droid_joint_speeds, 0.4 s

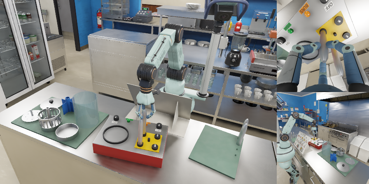R joints 4 22 89 1 64 -37, 521 -34 224, 1 1 -100, 84 54 2, 17, tips 0 -14 145, 15 8 146, -16 9 146. Torso joints 318. Base. Camera 1302 253 852, -80 -33 -50, -40 91 3

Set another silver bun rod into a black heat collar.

[-0.02, -0.01, 0.02, -0.04, -0.01, 2.22, 0.98, 0.000, 0.000, 0.000, 0.000, 0.000, 0.000, 0.000, 0.000, 0.000, 0.000, 0.000, 0.000, 0.000]
